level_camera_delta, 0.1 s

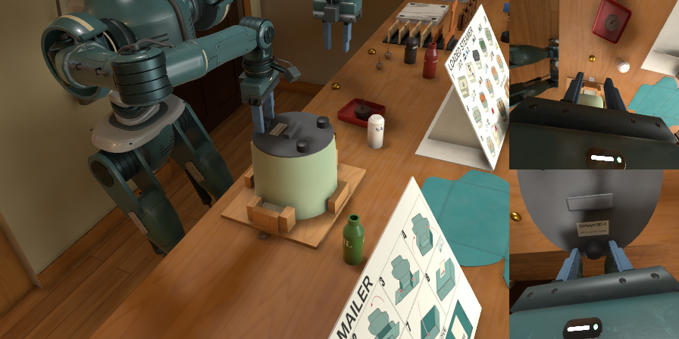R -33 572 951, 0 100 0, -38 0 -93, 53. L 163 506 1182, 0 100 1, 86 0 -51, 38. Base. Camera 761, -6 60 80, 100 10 0

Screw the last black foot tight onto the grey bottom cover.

R500500500500500500507
